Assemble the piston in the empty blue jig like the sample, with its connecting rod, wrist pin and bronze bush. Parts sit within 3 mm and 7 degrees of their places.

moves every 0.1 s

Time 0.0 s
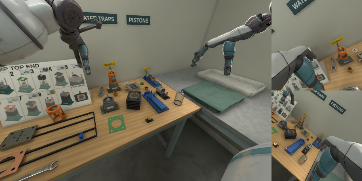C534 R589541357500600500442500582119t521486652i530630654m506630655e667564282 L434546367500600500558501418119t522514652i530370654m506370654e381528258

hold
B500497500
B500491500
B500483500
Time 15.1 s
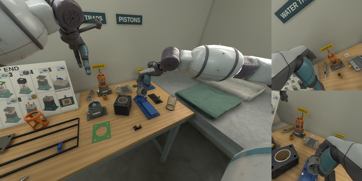C534 R510584374478597489456500590028t522534652i529582654m506583654e644539322 L433546367500600500558500418119t522514652i530370654m506370654e381528258

R500501500505501500500
R499502499509502499500
R499502498512503499500m500492497
R499502498513503499500
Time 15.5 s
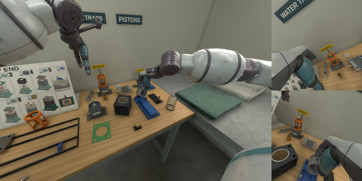C534 R510585375478598504460487591028t522534652i529582654m506583654e645540321 L433546367500600500558500418119t522514652i530370654m506370654e381528258

R499502498513503500500
R498502499513502500500
R498503499512502499500
R499503498512503499500
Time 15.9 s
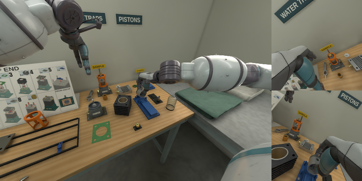C534 R509586375480595523463470588028t522534652i529582654m506583653e645541321 L433546367500600500558500418119t522514652i530370654m506370654e381528258

R499502498511503499500
R499502499508501499500
R499501499505501500500
hold
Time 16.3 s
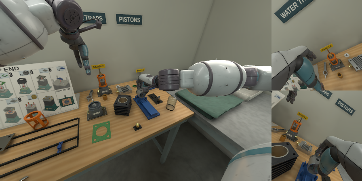C534 R509587375480592534465461585028t522534652i529582654m506583653e645541322 L433546367500600500558500418119t522514652i530370654m506370654e381528258

hold
hold
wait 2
R500500500501499499500
R501502500
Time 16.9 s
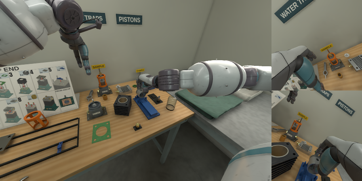C534 R509587375481592535464460585028t522534652i529582654m506583653e645541322 L433546367500600500558500418119t522514652i530370654m506370654e381528258

R501503500
R500504500501500499500
R500505501
R499506501
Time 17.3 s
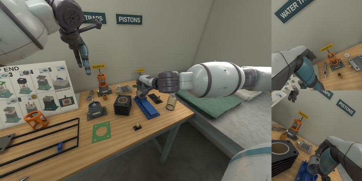C534 R509589375482592536464460584028t522534652i529582654m506583653e644541322 L433546367500600500558500418119t522514652i530370654m506370654e381528258

R499506501
R499506502
R500506502
R500506501t501519495i500487497m500491497
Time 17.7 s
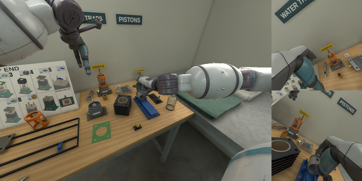C534 R509592376482592535464460584028t522534652i529581654m506583653e644542323 L433546367500600500558501418119t522514652i530370654m506370654e381528258

R500507501500500500500
R499507501
R499505501
R500503501
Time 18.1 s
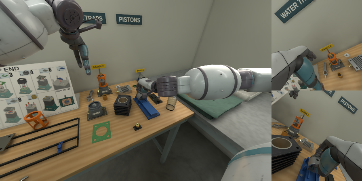C534 R509594376482592535464460584028t521533652i530581654m505582653e643542323 L433546367500600500558501418119t522514652i530370654m506370654e381528258

hold
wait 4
Rt501510498i500494498m500496498
R500501501t501500500i500499500m500499500
Rt500499500i500501500m500501500
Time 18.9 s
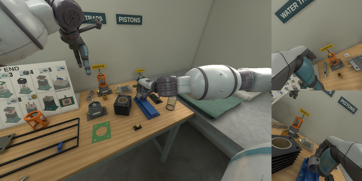C534 R509594376482592535464460584030t522532652i530582654m505583654e644542323 L433546367500600500558501418119t522514652i530370654m506370654e381528258

R500501500t500499500
R500500499t500499500i500501500m500501500
R500499499t500499500i500501500m500501500
R500497499t500495500i500505500m500505500
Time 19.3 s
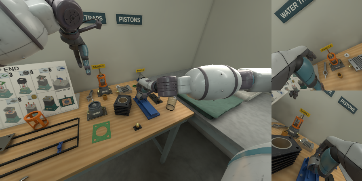C534 R509594375482592535464460584033t521530652i530583654m505585654e644542323 L433546367500600500558500418119t522514652i530370654m506370654e381528258

R501496499t500489500i500512500m500509500
R501496499t500485501i500513500m500512501
R501497499t500487501i500513500m501512501
R501497498t500485501i500511500m501512501
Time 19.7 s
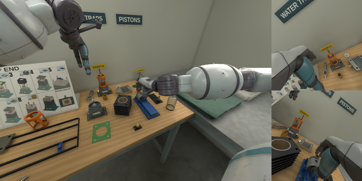C534 R509592375482592536464460584057t521521653i530599654m506598655e644542322 L433546367500600500558501418119t522514652i530370654m506370654e381528258

R501497498t500482500i500509500m500510500
R501497498t500483500m500506500
R501496498t500487499
R501495497t500491499
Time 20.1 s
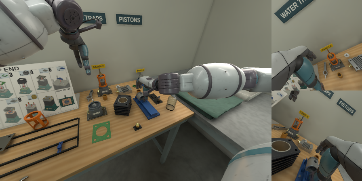C534 R510590374482592535464460584083t521502653i530606654m506606655e645542322 L433546367500600500558500418119t522514652i530370654m506370654e381528258

R501493497t500499500
R502491497t500507501
R502490496t500509501
R502491496
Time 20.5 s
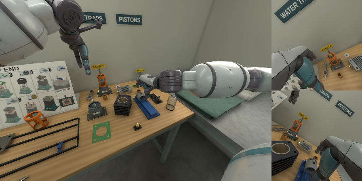C534 R510586373482592536464460584078t521508653i530606654m506606655e646542320 L433546367500600500558500418119t522514652i530370654m506370654e381528258

R501492497
R501493498
R501495498
hold
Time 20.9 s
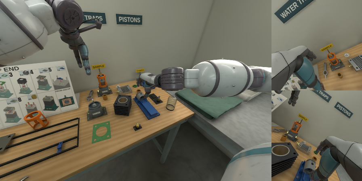C534 R511584372482592535464460584076t521509653i530606654m506606655e647543320 L433546367500600500558500418119t522514652i530370654m506370654e381528258

hold
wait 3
R499492500499498500500t500502500i500496500m500496500 L499500494
R496483501498495499500t500506500i500492500m500493500 L498500487
R487472502498492499500t500509500i500490500m500490500 L496500476
